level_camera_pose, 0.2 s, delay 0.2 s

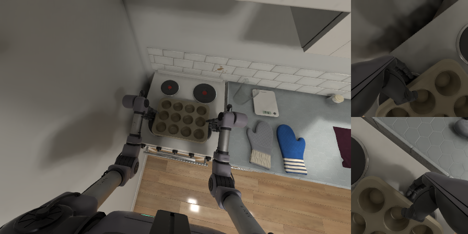R 230 751 254, -76 61 21, 62 78 -2, 33, tips 15 23 124, 23 71 125, 5 71 125, -13 71 122, -33 72 109. L -141 752 323, 79 61 -7, 59 -78 -21, 34, tips 15 -23 124, 23 -71 125, 5 -71 125, -13 -71 121, -33 -72 109. Base. Camera 797, 0 93 36, 100 0 0
R558688313424561521562578498033t500500500i500500500m500500500r500500500l500500500 L465688331579561493559422479034t500500500i500500500m500500500r500500500l500500500 B500500500

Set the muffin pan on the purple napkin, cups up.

R553688314424562522563578498033t500501500 L470688330579561493559422479034
